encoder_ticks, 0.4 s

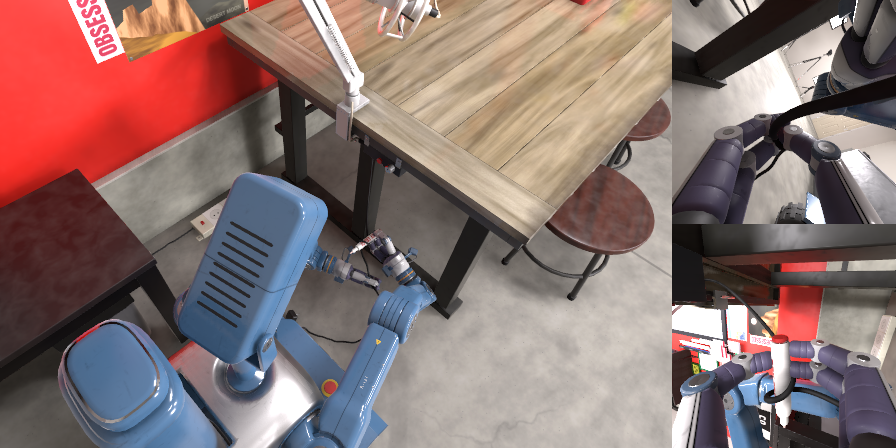R joints 112 -17 74 121 -98 30, 608 122 396, 9 94 32, 12 31 -94, 11, tips 0 -17 130, 12 11 130, -12 11 130. L joints 115 6 105 108 -78 -20, 560 40 245, 41 -91 -12, -39 -29 88, 0, tips 0 -10 139, 12 -1 141, -12 7 142. Torso joints 15. Camera -26 -311 1491, 43 40 -81, 71 -70 3
3324,1857,2893,3430,937,2394,11,0,-17,130,12,11,130,-12,11,130,3361,2113,3244,3272,1158,1819,0,0,-10,139,12,-1,141,-12,7,142,15

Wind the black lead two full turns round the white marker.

3308,1846,2880,3469,952,2332,0,0,6,113,12,-7,118,-12,-6,120,3368,2074,3282,3326,1120,1827,0,0,-32,121,12,14,132,-12,28,128,15
